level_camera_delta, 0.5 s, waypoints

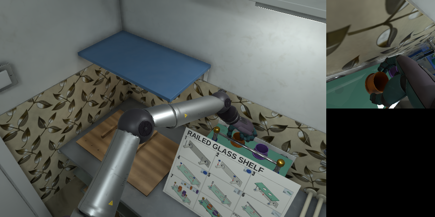R 317 798 689, 0 100 0, 100 0 -2, 58, tips 15 10 125, 24 83 126, 7 83 126, -10 40 66, -21 39 59. Base. Camera 1834, 0 68 74, 100 0 0

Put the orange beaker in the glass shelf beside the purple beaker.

R500462498500500500501t500500500i500500500m500500500r500500500l500499500 B500500500
